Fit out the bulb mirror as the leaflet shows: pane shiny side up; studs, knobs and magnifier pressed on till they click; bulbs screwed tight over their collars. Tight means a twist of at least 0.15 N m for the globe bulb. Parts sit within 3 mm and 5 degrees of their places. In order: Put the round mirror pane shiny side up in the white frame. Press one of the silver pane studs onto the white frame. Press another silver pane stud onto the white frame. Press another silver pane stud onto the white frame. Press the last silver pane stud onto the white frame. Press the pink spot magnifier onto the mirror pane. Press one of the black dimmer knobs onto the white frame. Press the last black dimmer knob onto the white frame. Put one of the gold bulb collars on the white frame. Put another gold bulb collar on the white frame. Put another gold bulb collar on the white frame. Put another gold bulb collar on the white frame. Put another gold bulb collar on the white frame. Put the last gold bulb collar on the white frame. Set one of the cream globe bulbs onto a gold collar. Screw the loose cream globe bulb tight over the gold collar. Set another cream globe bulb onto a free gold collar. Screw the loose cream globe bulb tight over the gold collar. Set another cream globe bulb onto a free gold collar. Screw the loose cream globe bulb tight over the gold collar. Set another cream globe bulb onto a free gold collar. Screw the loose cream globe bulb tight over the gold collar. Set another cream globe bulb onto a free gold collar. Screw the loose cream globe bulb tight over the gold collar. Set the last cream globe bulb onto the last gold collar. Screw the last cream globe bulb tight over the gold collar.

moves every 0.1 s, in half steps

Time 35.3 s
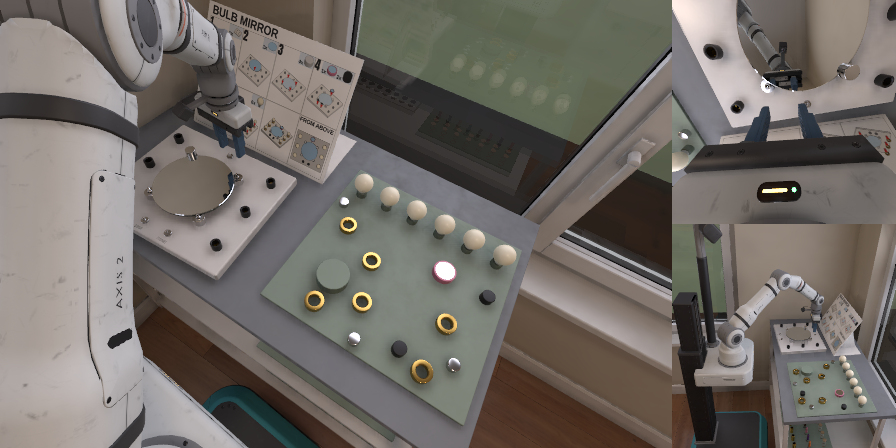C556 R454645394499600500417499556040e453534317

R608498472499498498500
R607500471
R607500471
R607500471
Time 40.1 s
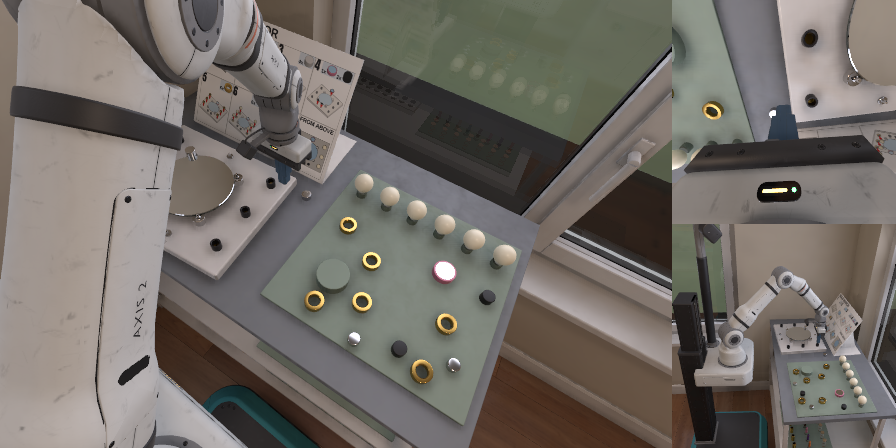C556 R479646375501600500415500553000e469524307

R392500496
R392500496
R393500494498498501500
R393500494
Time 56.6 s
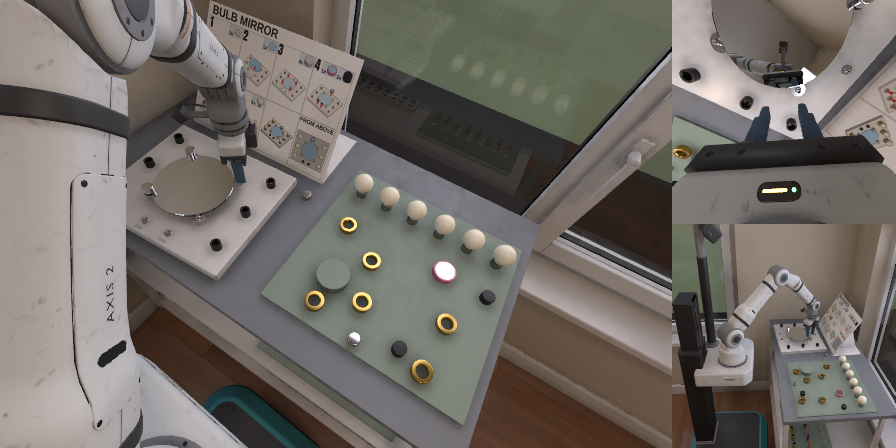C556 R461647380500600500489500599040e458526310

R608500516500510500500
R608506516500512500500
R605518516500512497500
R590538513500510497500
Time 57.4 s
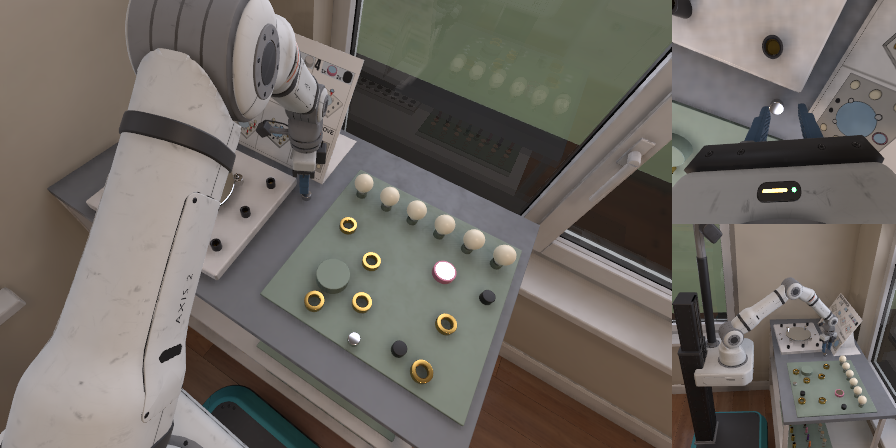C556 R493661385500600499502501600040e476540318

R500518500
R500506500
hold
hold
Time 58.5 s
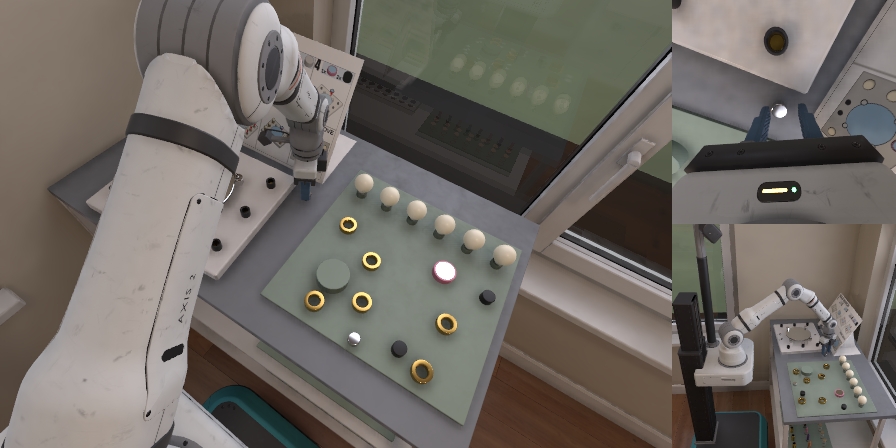C556 R494665383500600500503500600040e477540318

R502516493
R500518500
R500514500
R500508500
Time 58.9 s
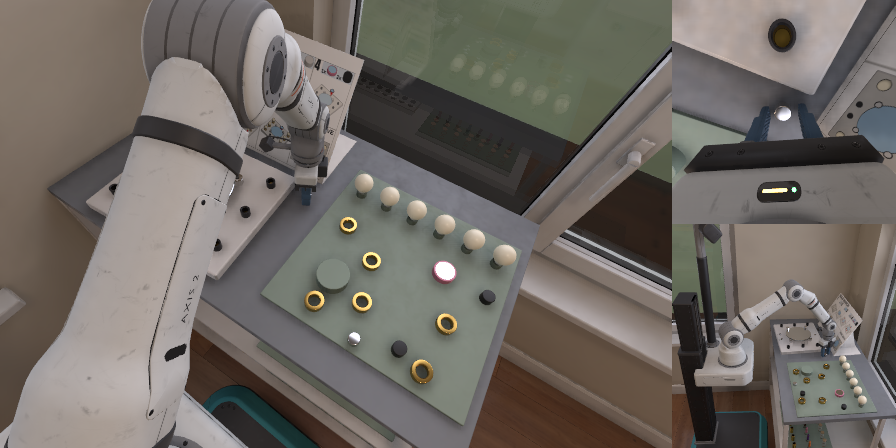C556 R494668382500600500503500600040e478542319

hold
hold
R499500498500500500460
hold
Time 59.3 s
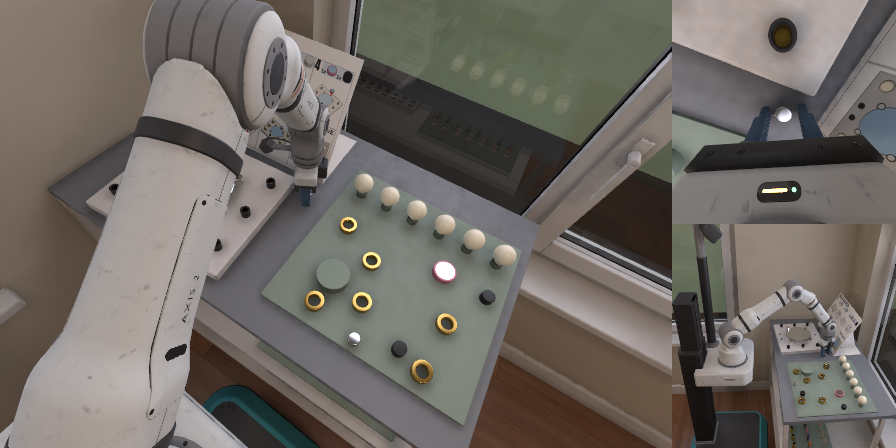C556 R494669382500600500503500600038e478542319

hold
hold
hold
hold
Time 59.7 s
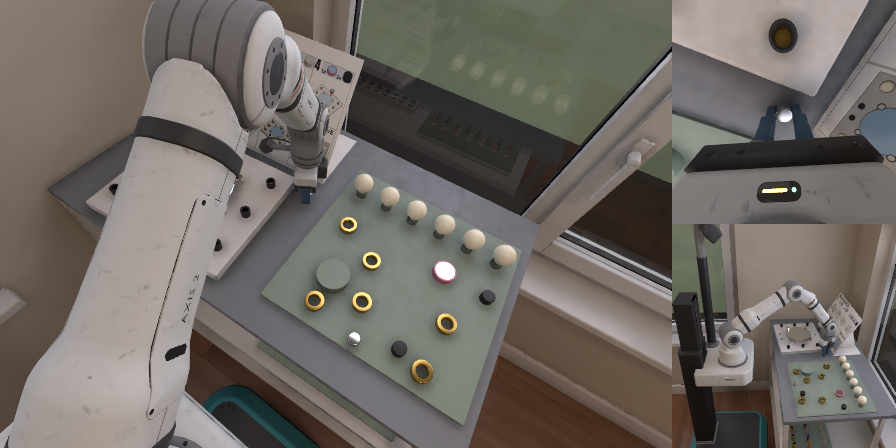C556 R494669382500600500503500600023e477542319

R500494500
R500468500500498500500
R494438499500494500500
R477414500500490500500
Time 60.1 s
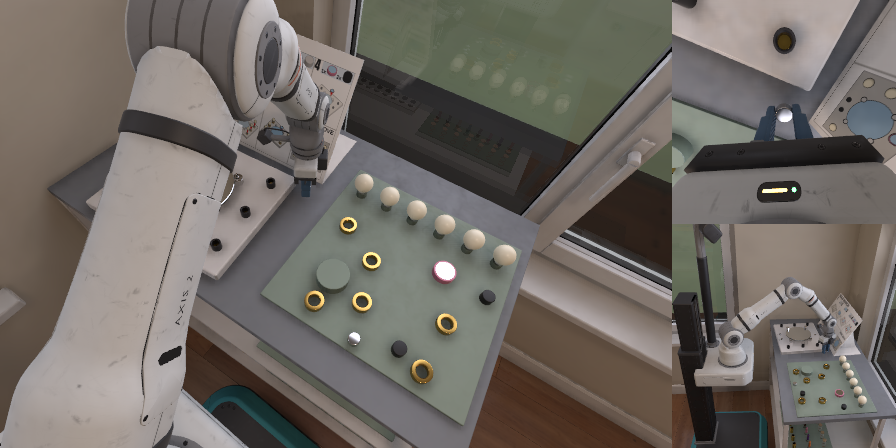C556 R493660382500600500500500600023e477538317

R456412502500488500500
R430430505500486500500
R408456507498484501500
R395480510498484501500
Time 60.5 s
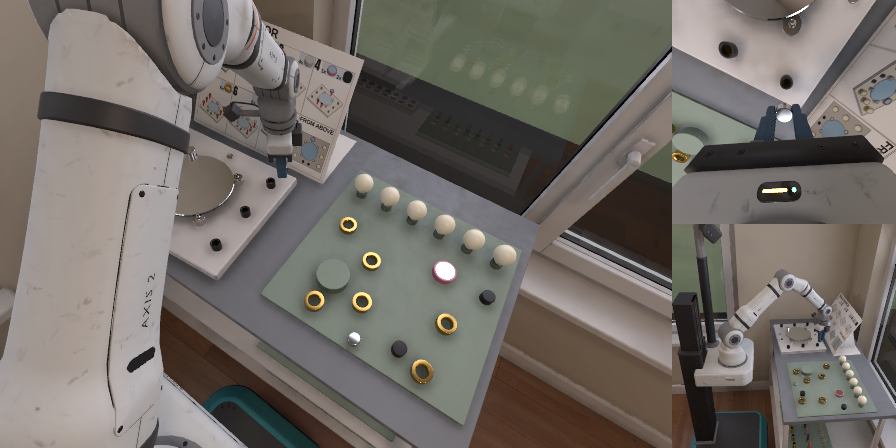C556 R477647384500600500489500599023e468529312

R392494509500486500500
R397502508500486500500
R407506508500488500500
R434516507500490500500
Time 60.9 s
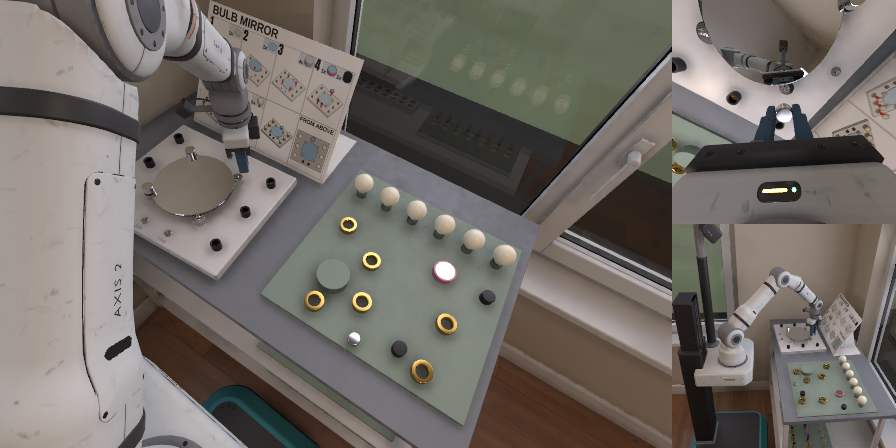C556 R456648386501600500480500598023e457529313

R461524503
R484520502500496503500
R496510501
R500504500500500500500
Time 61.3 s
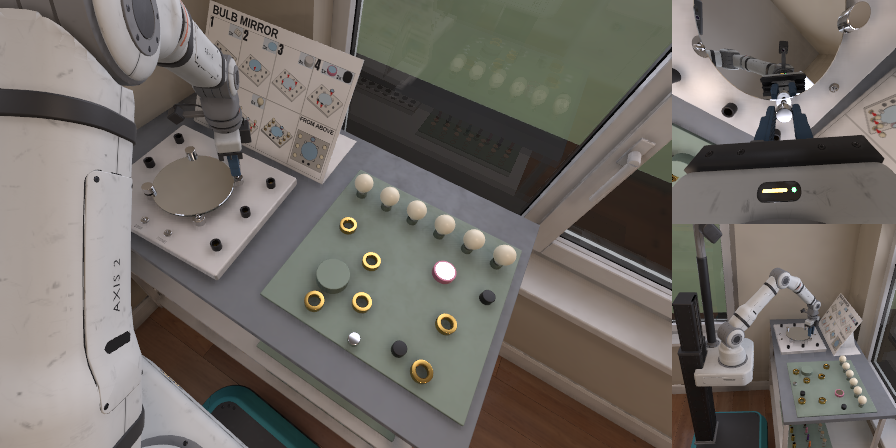C556 R453651386500600500477500597023e454532314

hold
hold
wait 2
R499506498
R496514498
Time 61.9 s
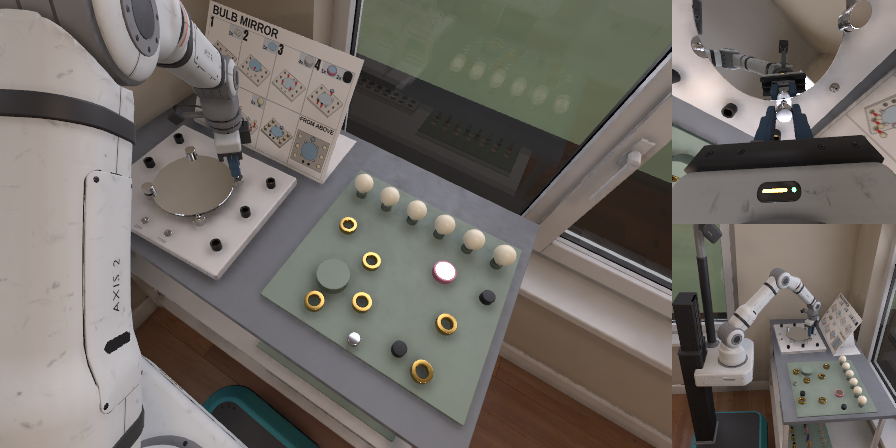C556 R453652386500600500477500597023e454532315

R497520500
R500520500
R500520500
R500518500
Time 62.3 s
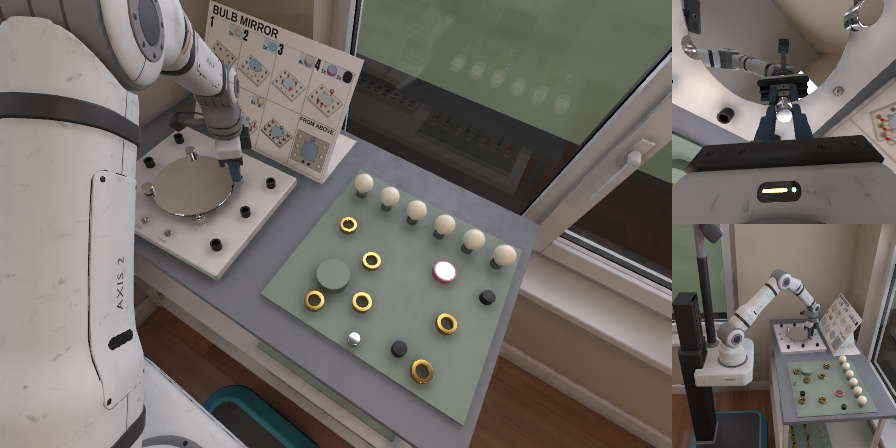C556 R453656386500600500477500597023e454534316

R499512498
hold
hold
R499500498
R499496498
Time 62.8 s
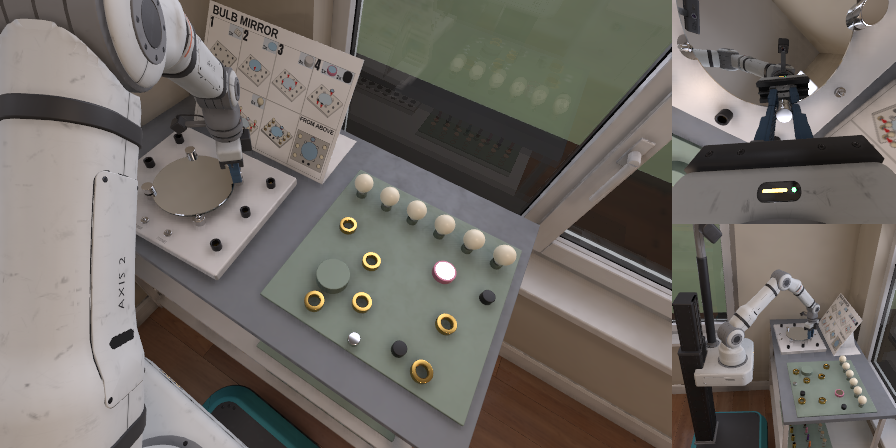C556 R453657386500600500477500597023e454535317

hold
hold
R499496498500500500514
R499496498500500500511
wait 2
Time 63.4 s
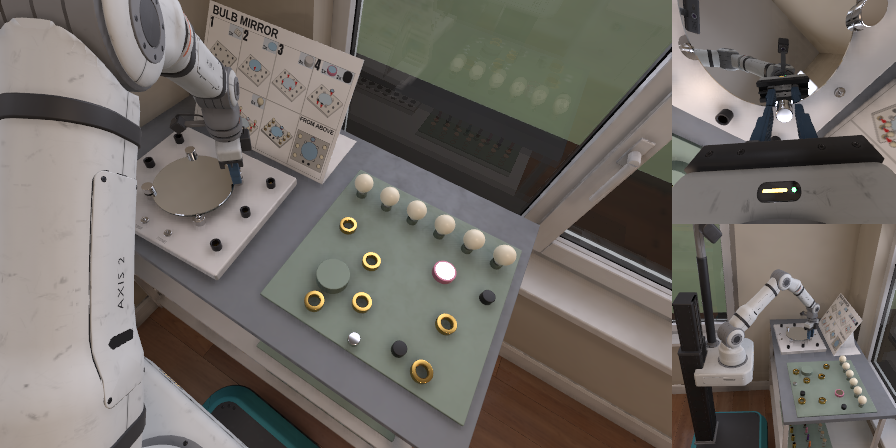C556 R453656386500600500477500597034e454534316

hold
hold
R500484500
R500456500
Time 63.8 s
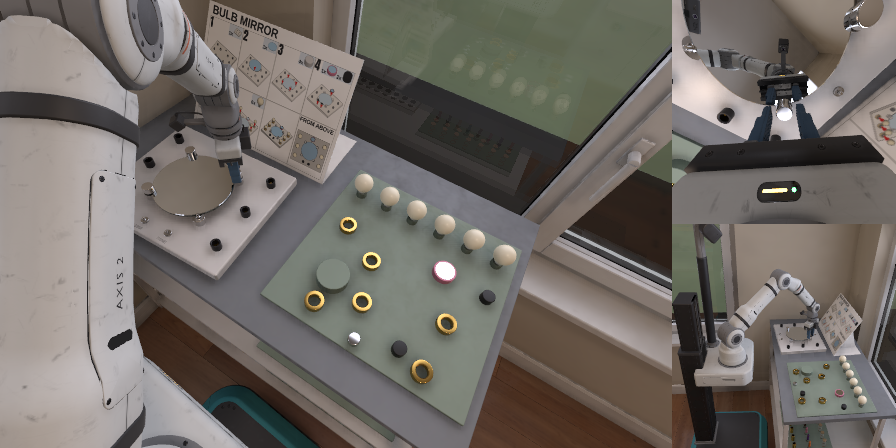C556 R453654386500600500477500597034e454534316

R510440484
R532446457500500503500
R550466432500498503506
R560486421500498503500
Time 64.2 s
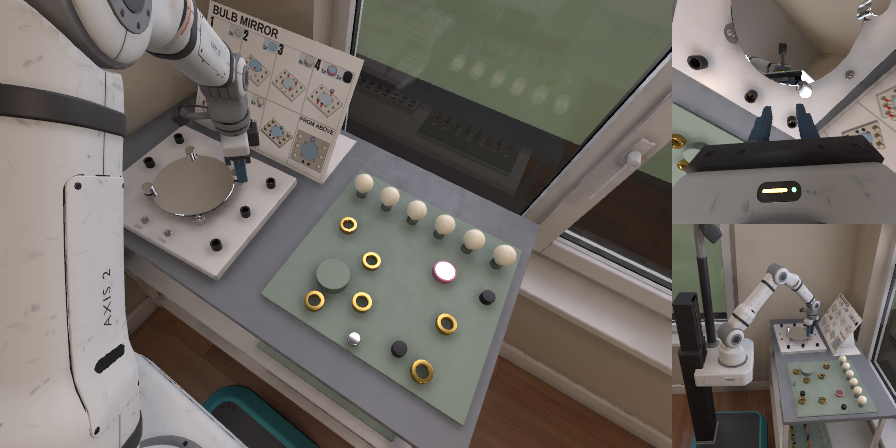C556 R460645376499600500477499597038e457524308

R562498417
R564500416497500502500
R564500416498500504500
R564500416498498504500
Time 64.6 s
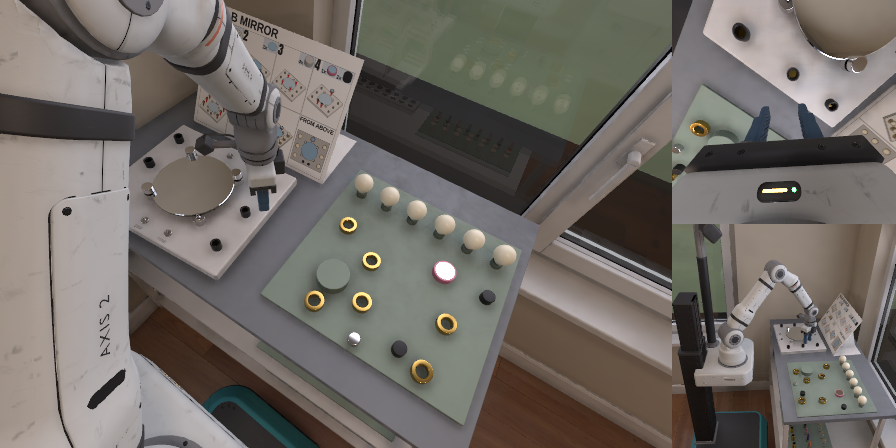C556 R474645358496600500476499597040e465516299

R564500416
R564500416498498501500
R562500414
R564500416498500501500
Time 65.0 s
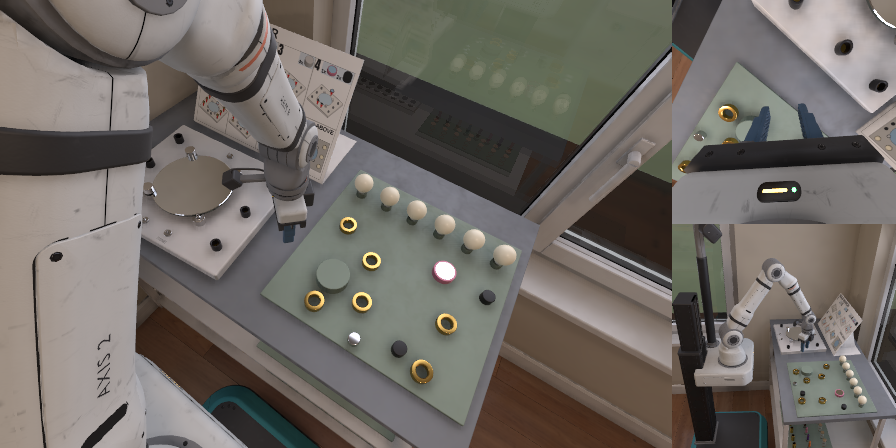C556 R487645340495600499475499597040e472510290

R564500416497500502500
R564500416498498504500
R564502416
R564500416498500501500
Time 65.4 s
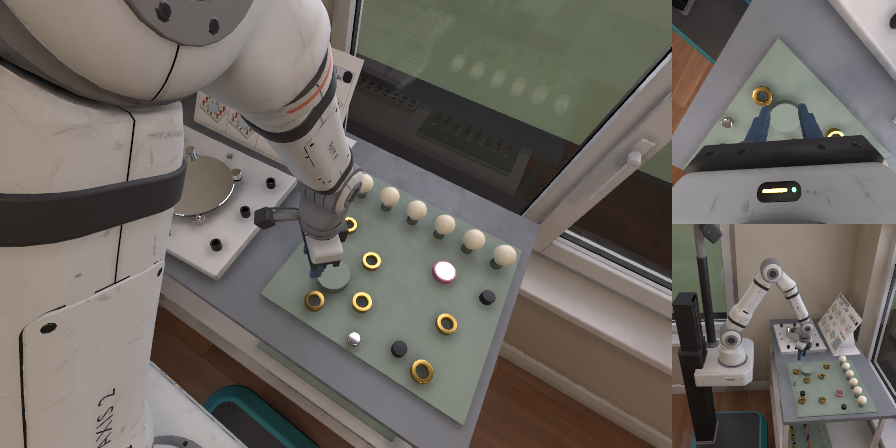C556 R501645322492600499474499597040e480507281

R564500416498500501500
R564502416497498502500
R564510416
R562524420498498501500
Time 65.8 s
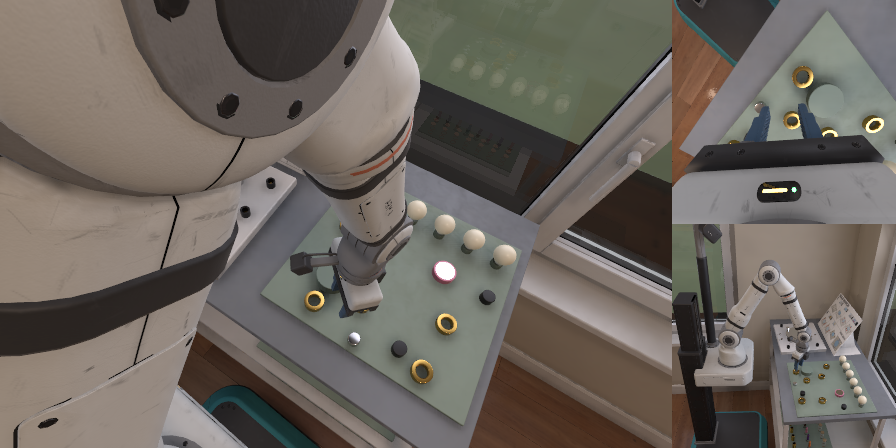C556 R514646304490599498473499596040e488505273

R550542432498500501500
R537562453498500501500
R521566475
R510556490498498501500
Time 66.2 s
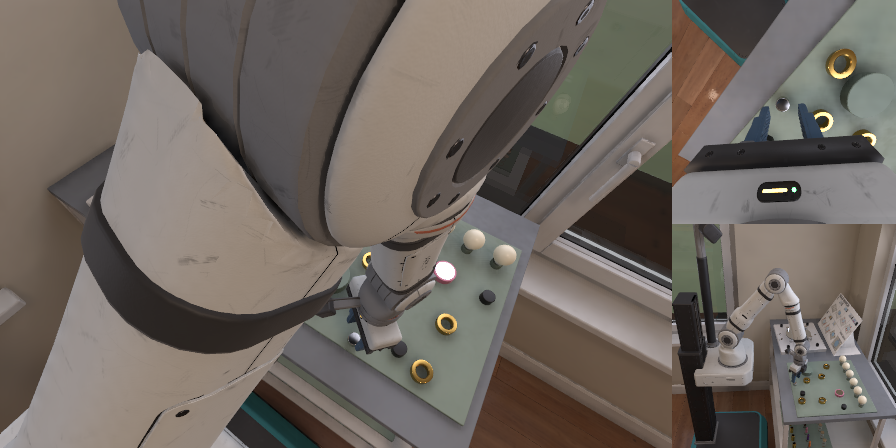C556 R520658295488599497473499596040e501511274

R503538498
R500520500
hold
R498500501
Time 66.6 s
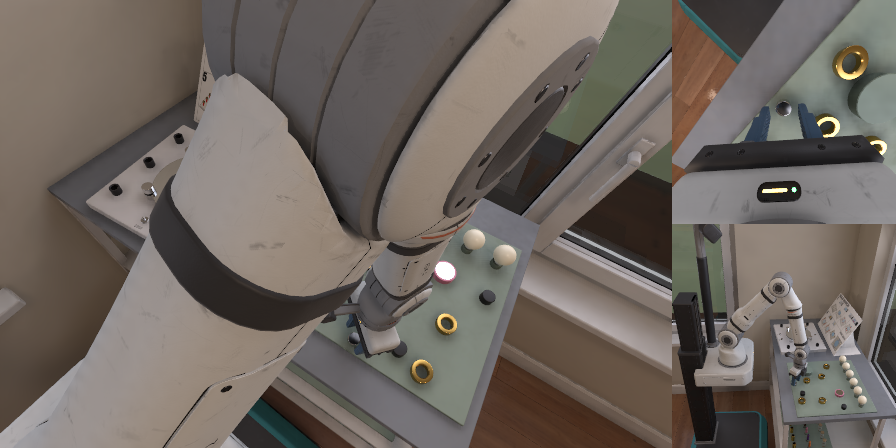C556 R521662295488599497473500596040e504515277

hold
hold
hold
hold
R500510500
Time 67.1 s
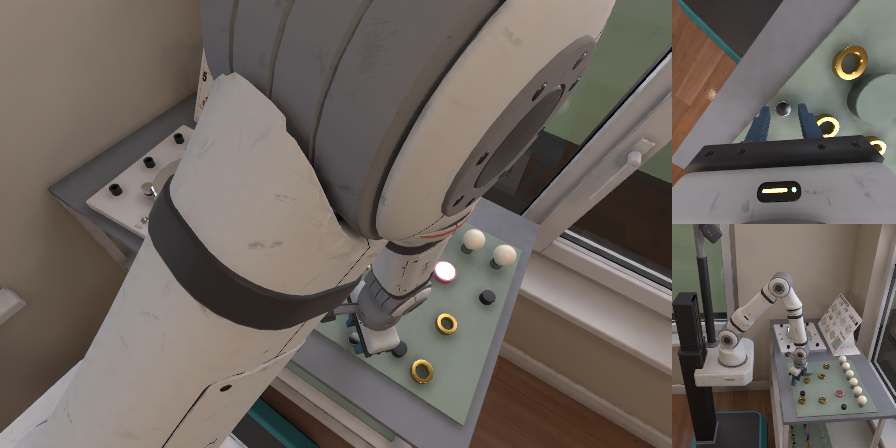C556 R520662295488599497473500596040e504515277

R499518498
R499520498
R500516500
hold
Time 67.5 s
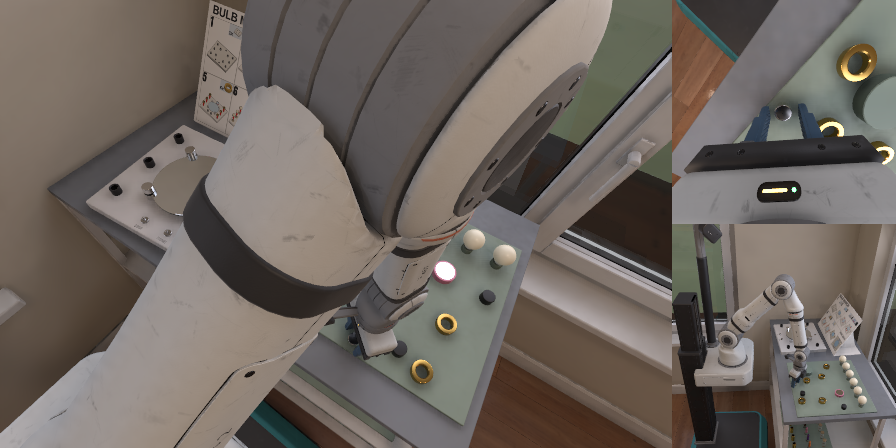C556 R520666295488599497473500596040e507518279

R500504500
R500504500500500500460
hold
hold
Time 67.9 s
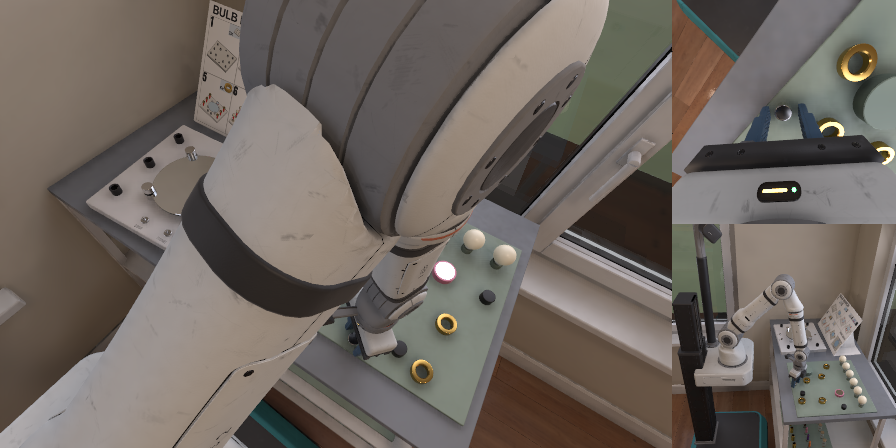C556 R520666295489599497473500596036e506518279

hold
hold
hold
hold
hold
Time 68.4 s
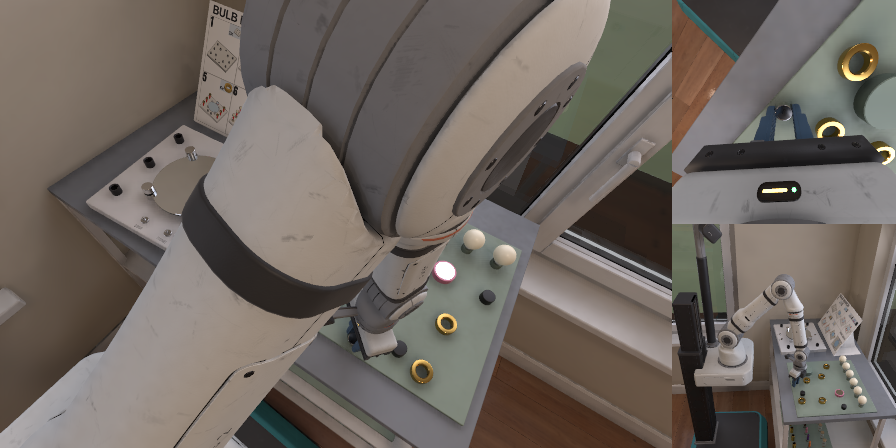C556 R520666295489599497473500596023e506518279

R498486501
R497456502
R486428508
R466414522
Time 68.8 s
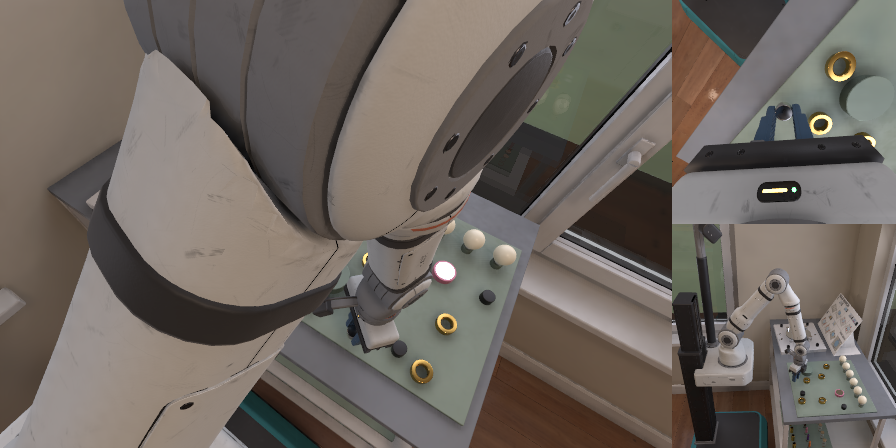C556 R519658296489599497473500596023e501512275

R444426539
R426454554
R413478561
R409492565
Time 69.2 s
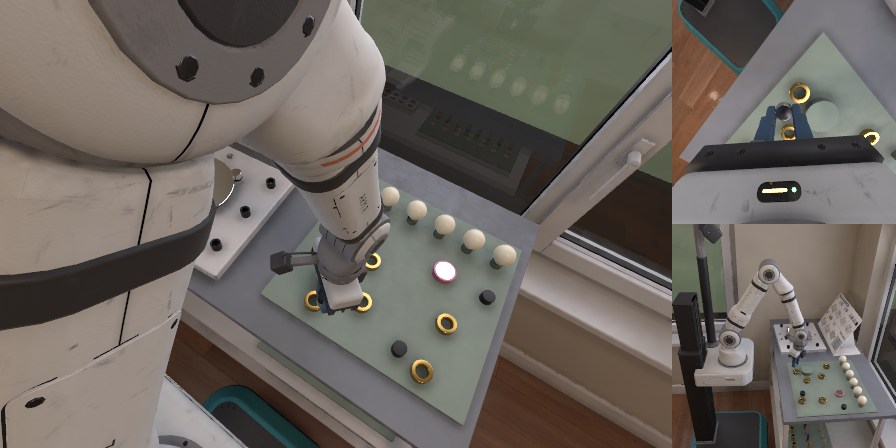C556 R505647306489599497473500596023e486505274

R409498565
R408500568
R408502568
R407502566
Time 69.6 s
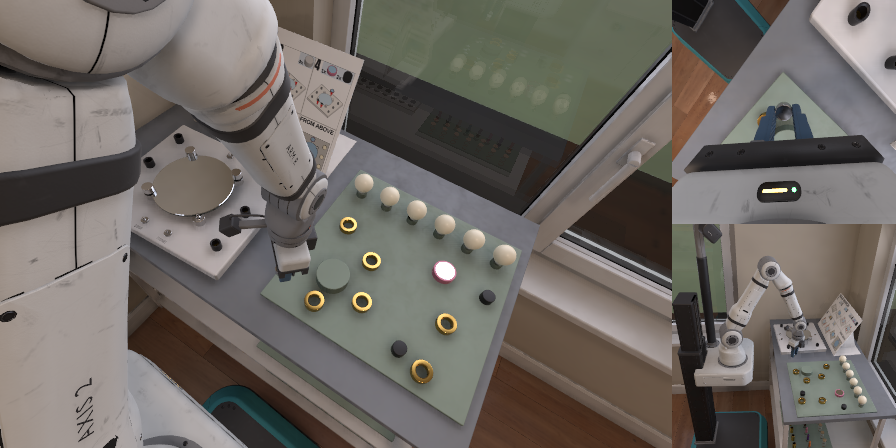C556 R483646322489599496472501596023e475505281

R408500568
R408500568
R409500565
R409500565
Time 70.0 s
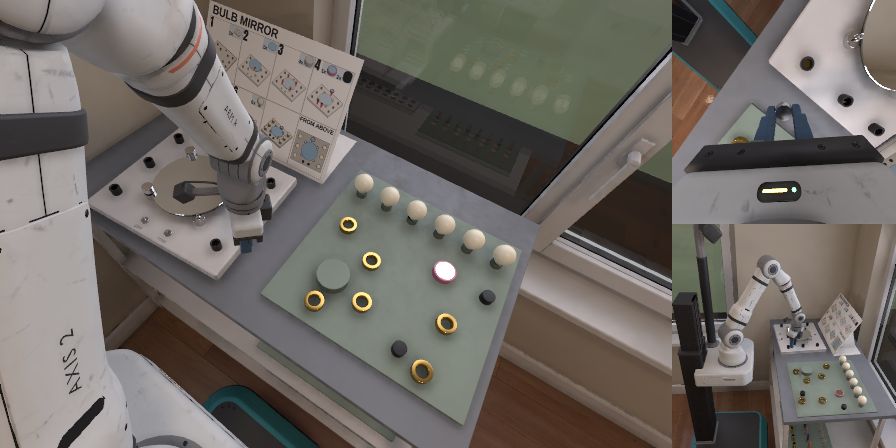C556 R464646336489599496473501596023e465508288

R408500568
R408502568501498502500
R412502565
R418504560
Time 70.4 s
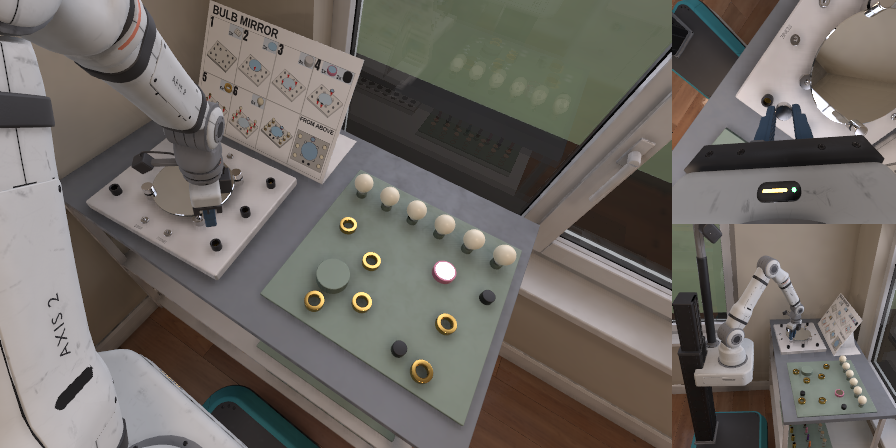C556 R445646350489599496472500596023e455512295

R433512551
R455524533
R478524517
R492516506
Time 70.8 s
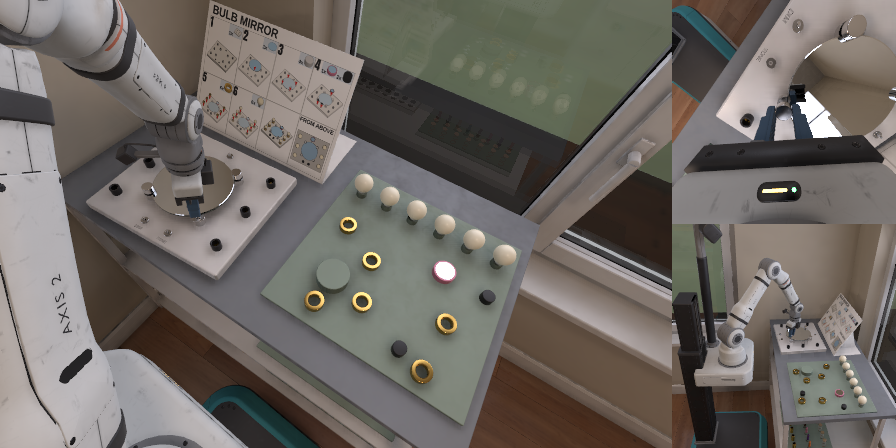C556 R437651356489599497472500596023e449517301

R498506501
R500502500
hold
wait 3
R503508500
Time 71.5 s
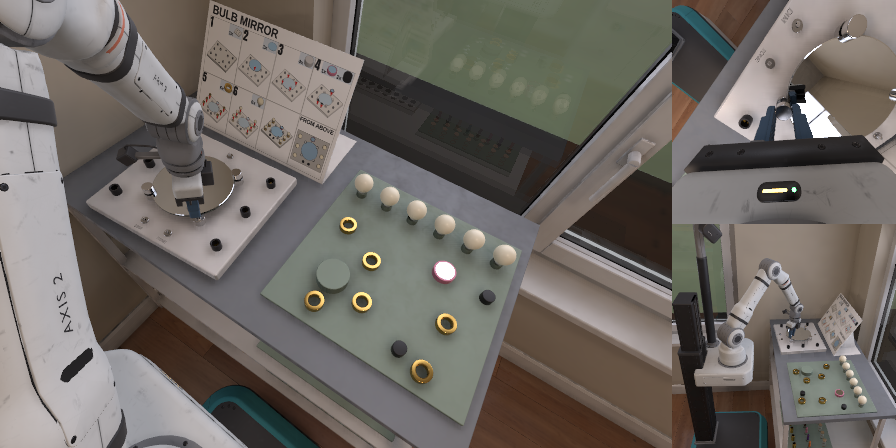C556 R437651356489599497472500596023e449518302

R503514500
R501518502
R500518500
R500520500
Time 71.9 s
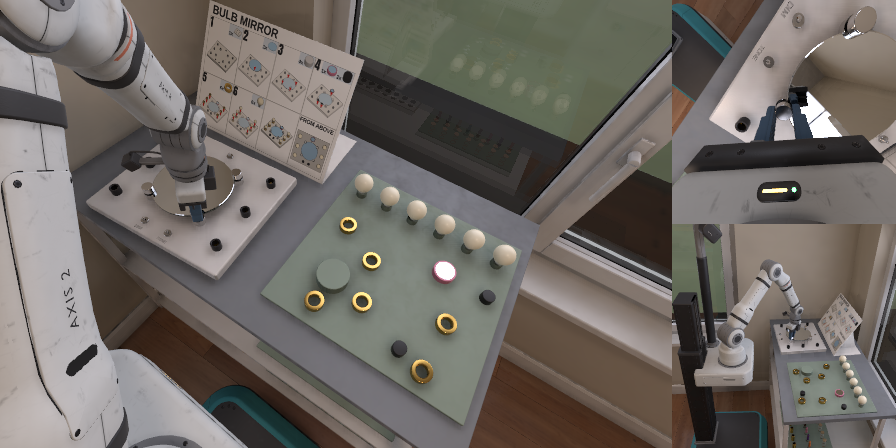C556 R437655356489599497472500596023e449520304

R500518500
R500512500
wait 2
R500502500
R500498500
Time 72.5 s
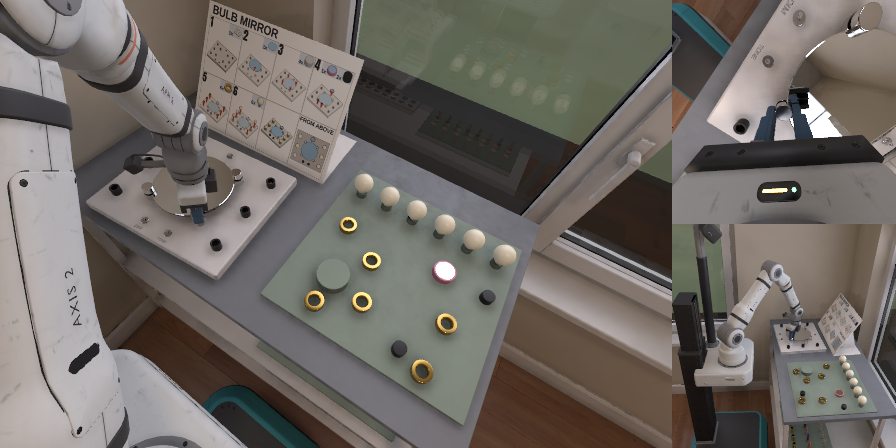C556 R437656356489599497472500596023e449521305

hold
hold
R500496500500500500515
R500496500500500500511
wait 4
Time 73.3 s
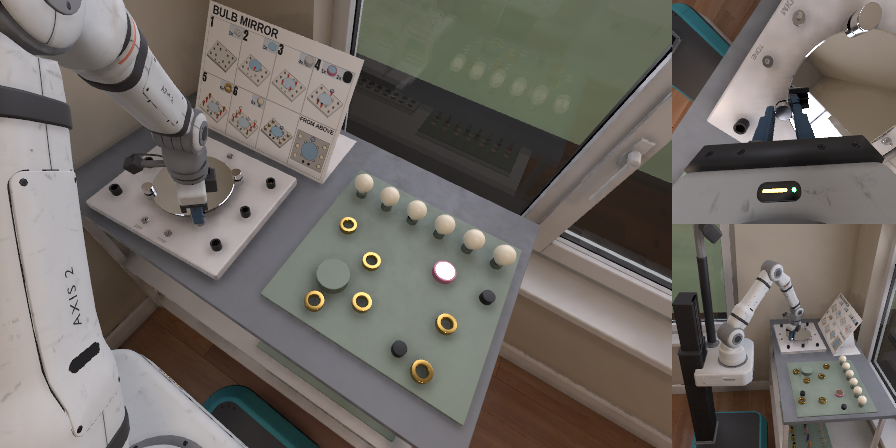C556 R437656356489599497472500596030e449521305

hold
hold
R502486499
R506458498
